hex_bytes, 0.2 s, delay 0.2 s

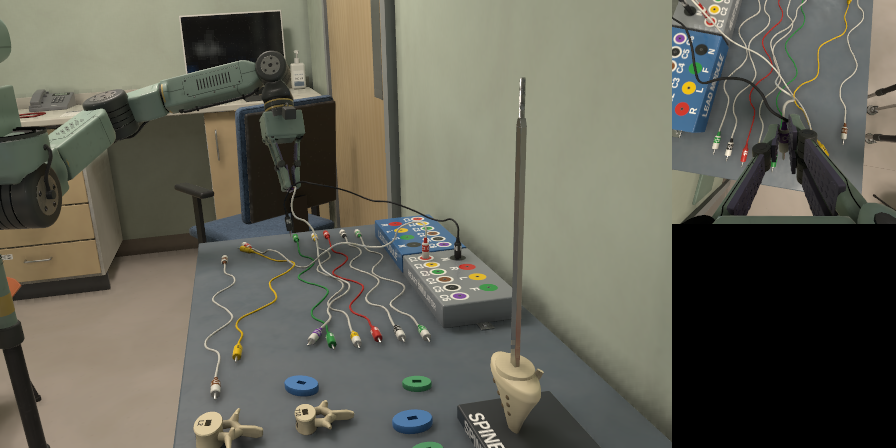R -115 305 1293, 11 91 -41, -94 -4 -33, 11. Base. Camera 1221, -2 30 95, 100 6 0

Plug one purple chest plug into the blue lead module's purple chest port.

78C8798717F163A83CFFF800800800
